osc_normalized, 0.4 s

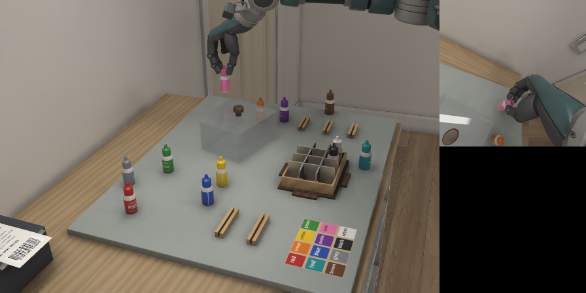R 696 -380 163, 1 0 -100, 96 -27 1, 11, tips 15 33 124, 24 59 125, 6 59 125, -10 42 59, -22 41 54. Base. Camera 222 691 596, 37 -79 -48, -92 -40 -5

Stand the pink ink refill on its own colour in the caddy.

[-0.365, 0.160, 0.038, -0.005, -0.016, 0.435, 1.00, 0.000, 0.000, 0.000, 0.000, 0.000, 0.000, 0.000, 0.000, 0.000, 0.000, 0.000, 0.000, 0.000, 0.000, 0.000, 0.000, 0.000, 0.000]
